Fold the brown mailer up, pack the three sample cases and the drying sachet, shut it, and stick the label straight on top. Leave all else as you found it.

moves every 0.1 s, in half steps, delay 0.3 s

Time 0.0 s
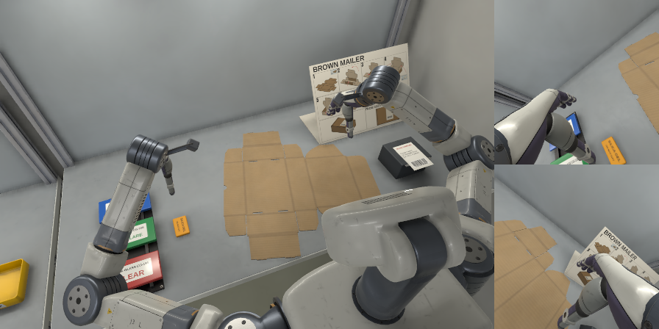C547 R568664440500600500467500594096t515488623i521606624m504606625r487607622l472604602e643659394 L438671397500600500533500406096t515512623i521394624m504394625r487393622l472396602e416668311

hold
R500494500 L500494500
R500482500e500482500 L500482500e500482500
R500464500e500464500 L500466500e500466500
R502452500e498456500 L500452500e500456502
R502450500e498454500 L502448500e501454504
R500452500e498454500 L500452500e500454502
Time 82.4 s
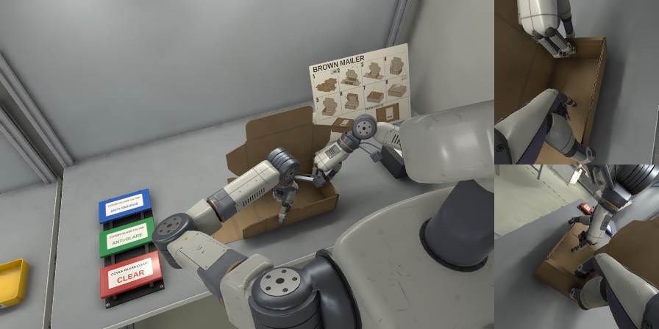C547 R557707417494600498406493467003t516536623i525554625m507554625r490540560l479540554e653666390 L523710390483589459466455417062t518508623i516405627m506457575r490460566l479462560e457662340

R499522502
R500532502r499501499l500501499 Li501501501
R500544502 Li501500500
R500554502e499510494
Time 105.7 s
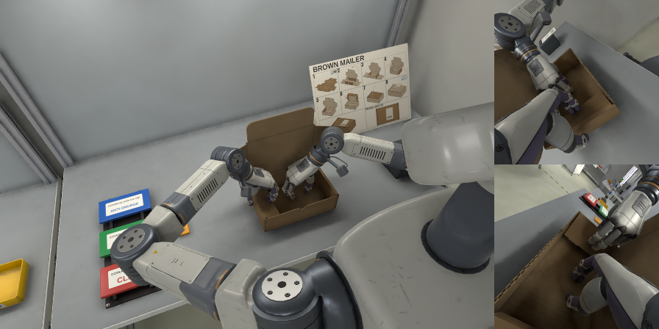C547 R537716412501600501406502467029t517523624i523566624m506567625r490541565l479540559e633670395 L504705398487599495407486467047t515484625i524422625m506421626r490460566l479461559e442651327

L497528505
L497514505
hold
hold
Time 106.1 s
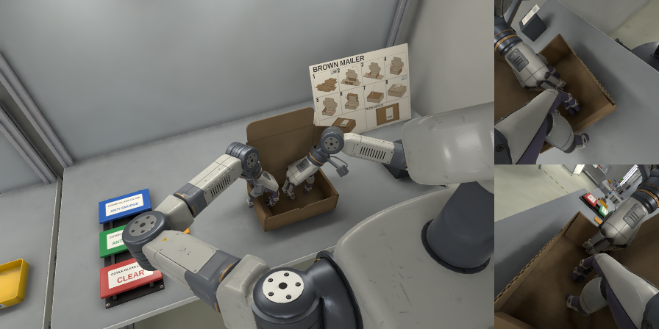C547 R537716412501600501406502467029t517523624i524566624m506568625r490541565l479540559e633670395 L504710398471595489410469468047t515484625i524422625m506422626r490460566l479461559e446650334

L495506503t500495500i500505500
L493508504
L493508504t500495500i500502500
L492508502t500495500i500499500
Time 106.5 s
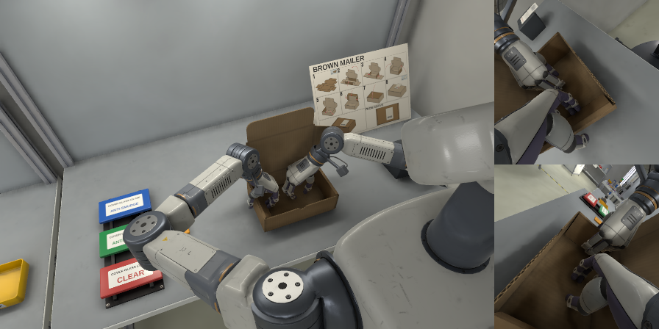C547 R537716412501600501406502467029t517523624i524566624m506568625r490541565l479540559e633670395 L504711398471595489410469468047t515484625i524422625m506423626r490460566l479461559e446650334

L490508502t499495500
L491508504t499495500
L493510504t500495500
L490510502t500495500
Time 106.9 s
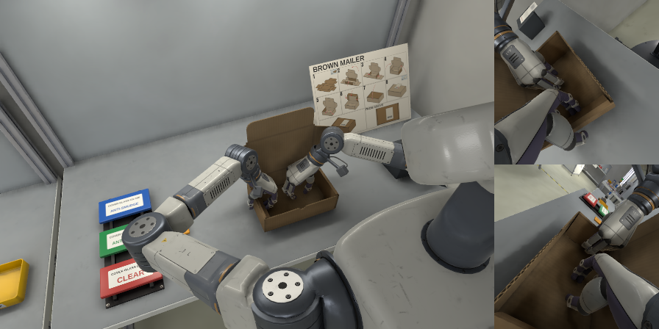C547 R537716412501600501406502467029t517523624i524566624m506568625r490541565l479540559e633670395 L502711398471595489410469468039t516478625i524423626m506423626r490460566l479461559e446651334

L490510502498500500500t500495500
Lt500495500
Lt500496500
Lt500500499i500501500
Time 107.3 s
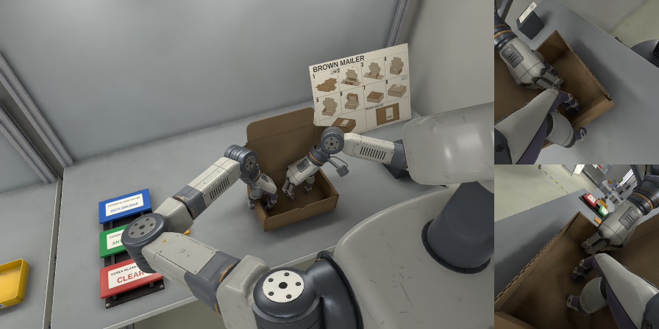C547 R537716412501600501406501467028t517524624i524566624m506568625r490541565l479540559e634670395 L502712397471595490410469469033t515472625i524423626m506423626r490459566l479461559e445651333

Lt501485495i499509499m500509498r500500499l500500499
Lt503470487i498517496m500516495r500500497l500500497
Lt505461480i498523494m499522492l501500497
Li498520494r500500497
Lt505463480m499519493r500500497l501499498
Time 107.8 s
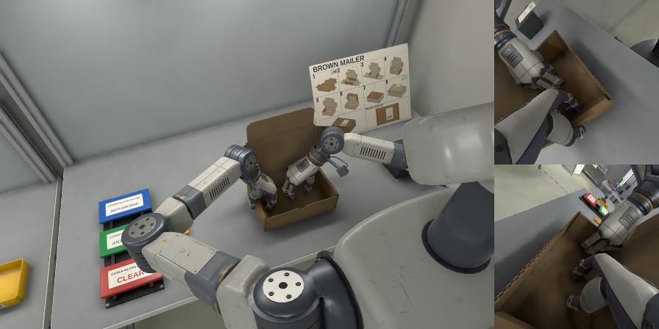C547 R537716412501600501406501467029t517524624i524566624m506568625r490541565l479540559e634670395 L502712397470595490410469469029t515468624i524424626m506424625r490459565l479461559e445651333

Lt505464480i499511497m500512496r500499498l501499498
Lt505464480m500507498r500499498l500500498
Li500505499l500500498
Ll500500498
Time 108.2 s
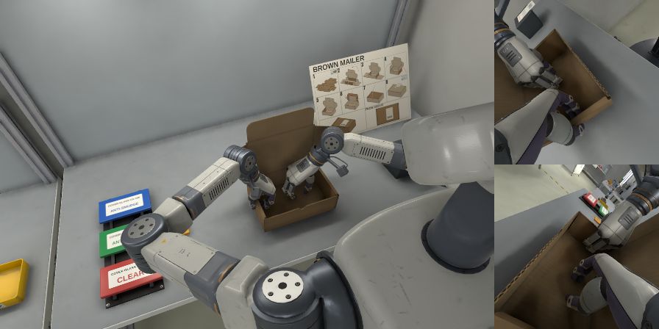C547 R537716412501600501406502467029t517523624i524566624m506568625r490541565l479540559e634670395 L501712397470595489410468469012t515463623i522437623m506436622r490457562l479460556e445651333

Lr500501499l500499498
Ll500499498
hold
Lm500503499l500499499
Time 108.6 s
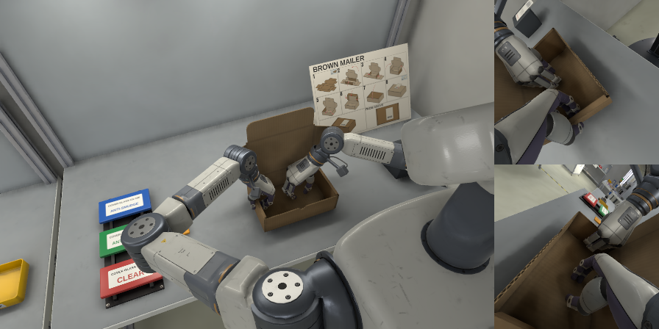C547 R537716412501600501406502467029t517523624i523566624m506568625r490541565l479540559e634670395 L500712397469594489411467470007t515460622i523439623m506438622r490454561l479460553e445650333

Ll500499499
L504502507t503475487i500503499m500502499r500501499
L504488507504498489500t501491497i500501500m500501500r500501500l500501500
L504472507506498482500t500501500i500499500m500499500r500500501
L502472508508498473500t500501500i500498500m500498500r500500499e479492470
L497482505511498469500r500500499e479502462
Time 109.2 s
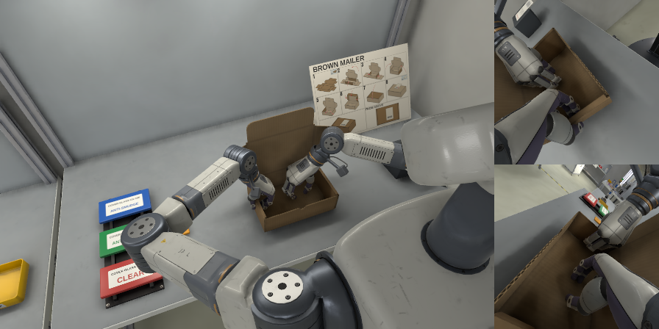C547 R537716412501600501406502467029t516523624i523566624m506567625r490541565l479540559e634670395 L500712397469594489411467470006t515460622i523439623m506439622r489453561l479458551e445650333

L495496503511498469500t500498499i500501500m500502500
L495502503509498469500i500504500m500503500
L493502504508500473500t500497499
L495502503507500478500t501496499
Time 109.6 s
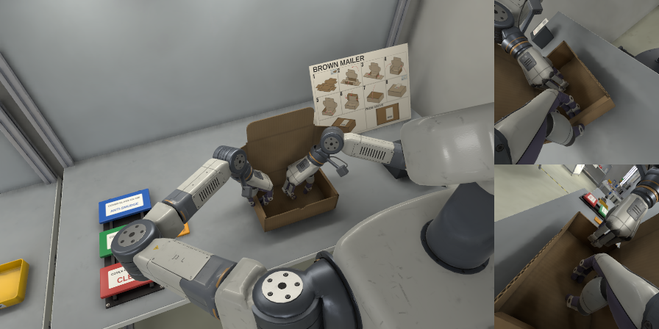C547 R537716412501600501406502467029t517523624i524566624m506568625r490541565l479540559e634670395 L501708397482598493407481468012t515464623i523438623m506438621r489453561l478459551e441650328

Lt501495498
L497504507501500496500i500501500
Lt501495498
hold
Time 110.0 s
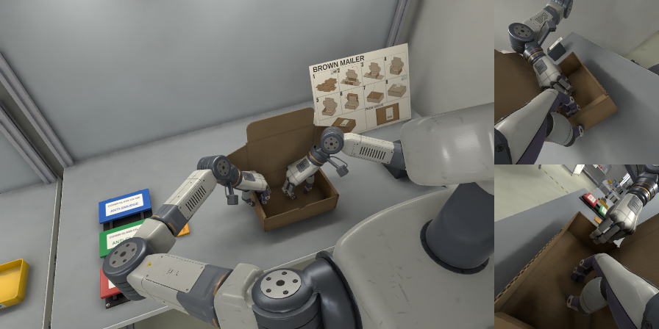C547 R537716412501600501406502467029t517523624i524566624m506568625r490541565l479540559e634670395 L501707397505600501406505467009t515465623i523441623m506440621r489453561l478459551e439654320

Lt500503502i501497503m501498504r501507505l501502508
Lt500505502i501493503
Lm500500503l500501507
Li500496500m500504500
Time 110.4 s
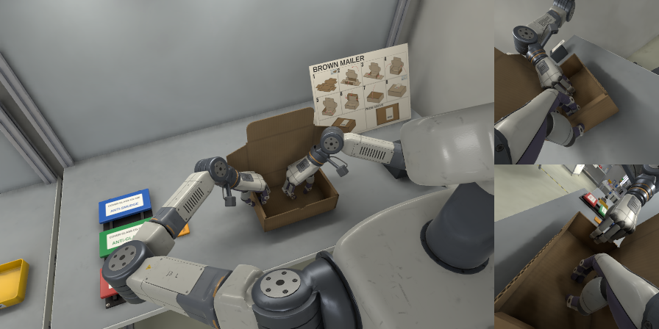C547 R537716412501600501406502467029t517523624i524566624m506567625r490541565l479540559e634670395 L501707397507600502406507467008t515464622i523441623m506440622r489453561l478459552e439654319

Lm500505500
Lt500501500m500505500
Lm500505500
Lt500493498i500503499m500503498
